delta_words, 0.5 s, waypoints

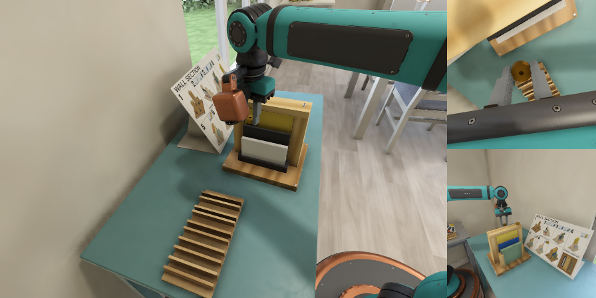R 50 347 506, 0 100 0, 78 0 -63, 26. Camera 581, -5 67 74, 100 7 0

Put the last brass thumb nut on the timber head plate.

R right 110 up 69 away 19 ccw 38 close 14
